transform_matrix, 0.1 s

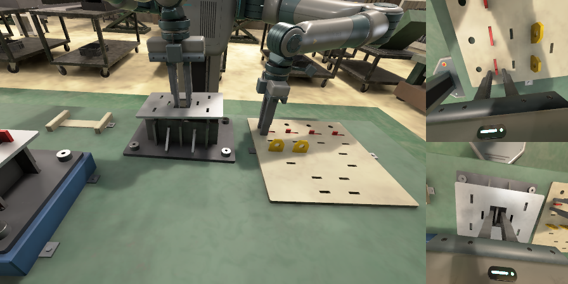R 553 -13 102, 0 7 -100, 4 100 7, 21. L 519 236 12, -1 0 -100, 100 0 -1, 28. Camera 1072 50 358, -80 4 -60, 1 100 6
right matrix: -0.999 0.044 0.001 0.553 0.044 0.996 0.073 -0.013 0.003 0.073 -0.997 0.102; gripper: 0.021
left matrix: 0.001 1.000 -0.008 0.519 1.000 -0.001 -0.004 0.236 -0.004 -0.008 -1.000 0.012; gripper: 0.028

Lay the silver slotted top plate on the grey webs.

right matrix: -0.999 0.044 0.001 0.553 0.044 0.996 0.074 -0.010 0.003 0.074 -0.997 0.104; gripper: 0.051
left matrix: 0.001 1.000 -0.007 0.519 1.000 -0.001 -0.004 0.236 -0.004 -0.007 -1.000 0.013
